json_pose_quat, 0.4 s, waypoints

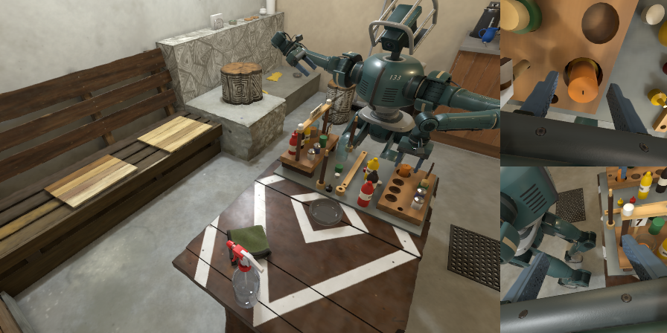R 326 -257 340, -25 79 -57, 95 30 0, 92. L 363 293 81, -1 0 -100, 18 -98 0, 62. Base. Camera 1406 485 784, -52 -58 -63, -73 68 -3
{"right": {"position": [0.326, -0.257, 0.340], "rotation": [0.377, -0.523, -0.714, -0.274], "gripper": 0.092}, "left": {"position": [0.363, 0.293, 0.081], "rotation": [0.001, 0.996, 0.093, -0.003], "gripper": 0.062}, "base": [0.000, 0.000, 0.000]}

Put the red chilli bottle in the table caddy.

{"right": {"position": [0.325, -0.257, 0.340]}, "left": {"position": [0.460, 0.277, 0.153], "rotation": [-0.002, 0.979, 0.203, -0.002]}}
